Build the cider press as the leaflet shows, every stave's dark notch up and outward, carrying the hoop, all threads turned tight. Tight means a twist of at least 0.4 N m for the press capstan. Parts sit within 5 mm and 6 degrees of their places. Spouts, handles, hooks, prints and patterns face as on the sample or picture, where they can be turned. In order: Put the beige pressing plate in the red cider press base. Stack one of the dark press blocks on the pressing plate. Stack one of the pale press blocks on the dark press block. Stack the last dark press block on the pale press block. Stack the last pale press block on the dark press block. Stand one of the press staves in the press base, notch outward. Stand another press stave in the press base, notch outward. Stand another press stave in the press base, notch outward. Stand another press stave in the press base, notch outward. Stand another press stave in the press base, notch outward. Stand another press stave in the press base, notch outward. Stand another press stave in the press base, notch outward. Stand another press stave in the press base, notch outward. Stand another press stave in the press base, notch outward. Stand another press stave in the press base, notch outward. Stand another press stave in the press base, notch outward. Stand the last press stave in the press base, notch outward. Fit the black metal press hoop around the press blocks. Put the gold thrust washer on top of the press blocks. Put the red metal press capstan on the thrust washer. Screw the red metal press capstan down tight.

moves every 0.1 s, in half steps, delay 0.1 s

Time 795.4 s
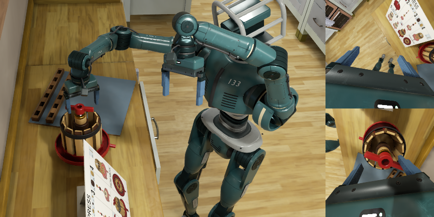C542 R441765545500600500415500447101e471727612 L528692477506594466423526559110e593671501

R540500553500494500500
R556500532500494500500
R564500511500494500500
R562500483502494499500
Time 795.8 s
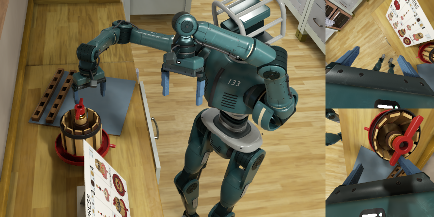C542 R447765555500600500417500444101e472729625 L528692477506594466423526559110e593671501

R550500459502494499500
R529500442499492498500e495488452
R508502435499492498500
R481500439500492500500
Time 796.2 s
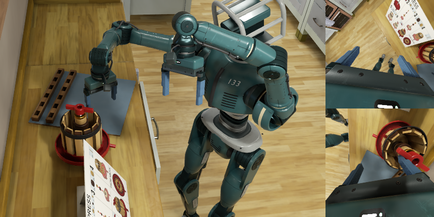C542 R458765551500600501420500440101e471728621 L528692478506594466423526559110e593671501

R457502451500492500500
R439502471500492500500
R431502496500494500500
R434502522500494500500
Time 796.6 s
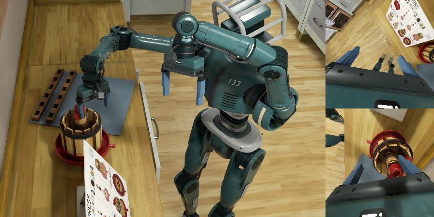C542 R451765539501600501424501435100e471727609 L528692477506594466423526559110e593671501

R445502544498494501500
R465502562499494503500
R487500570501494502500
R515500565500494500500
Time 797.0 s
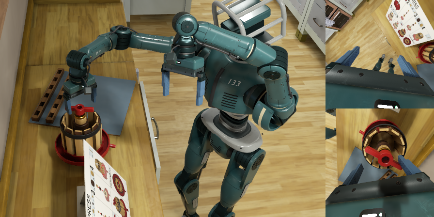C542 R440766547500600500427500431101e471728613 L528692477506594466423526559110e593671501

R538500554500494500500
R555500535500494500500
R564500511500492500500
R563500484500492500500
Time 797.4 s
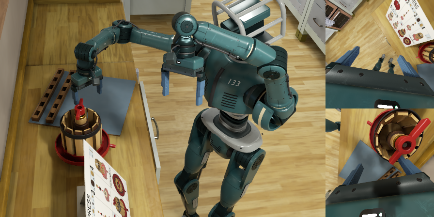C542 R446766558500600500431500428101e472729626 L528692478506594466423526559110e593671501

R552500463502494499500
R530500443502494499500
R508502435500492500500
R482502437499492498500e497488439
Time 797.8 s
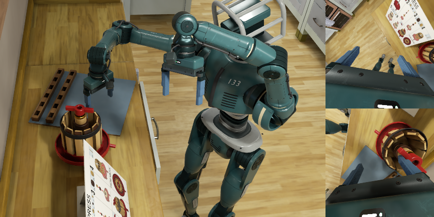C542 R456766553500600501434500425101e471729623 L528692478506594466423526559110e593671501

R459502450499492498500
R441502470500492500500
R436502489501494502500
R457500497
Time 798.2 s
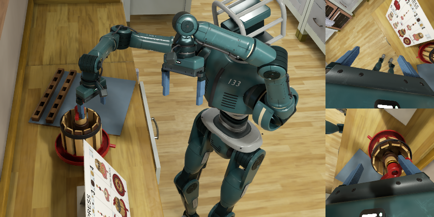C542 R449766541501600501439501421100e471727611 L528692477506594466423526559110e593671501

R482500501
hold
hold
hold
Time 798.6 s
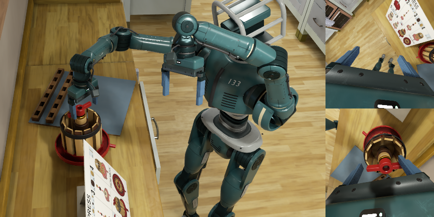C542 R444766541500600501440501420101e471727608 L528692477506594466423526559110e593671501

hold
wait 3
R482500520500508500500
R465500539500516500500
R470500557500520500500
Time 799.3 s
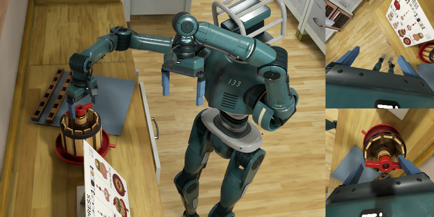C542 R441766543500600501437501422101e471727609 L528692477506594466423526559110e593671501

R494500561500520500500
R523500559500518500500
R546500547500518500500
R563500526500520500500
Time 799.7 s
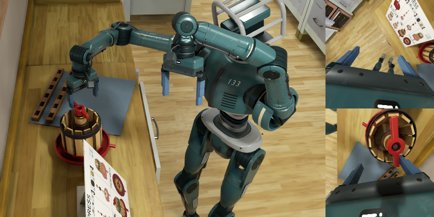C542 R442766555500600500427500432101e471729621 L528692477506594466423526559110e593671501

R573500502500520500500
R570500473500518500500
R560500449499518498500
R539500431499518498500
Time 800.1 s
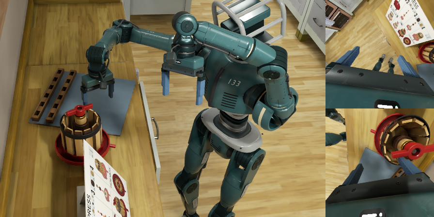C542 R455767555500600500418500442101e472729626 L528692478506594466423526559110e593671501

R514502425502518499500
R486502427502518499500e499490431
R464502438499518498500e502488436
R446502462498518501500
